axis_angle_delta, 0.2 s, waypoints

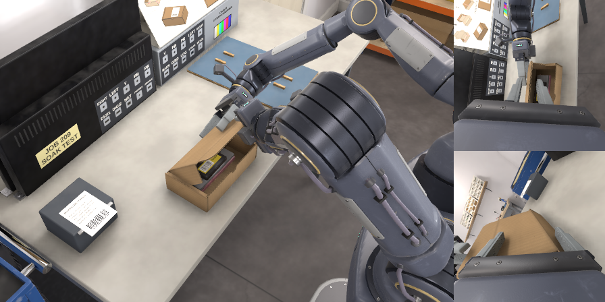R 606 6 92, 1 97 -26, 59 -22 -78, 108. L 505 23 182, 62 -44 -65, -72 0 -69, 30. Base. Camera 156 657 875, 36 -57 -74, -83 -56 3

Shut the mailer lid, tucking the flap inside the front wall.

right position: 0.0 0.0 0.0
left position: 1.0 -0.8 -1.0; rotation: 0.05 -0.96 0.27 0.2; gripper: 2.9
base: 0.0 0.0 0.0
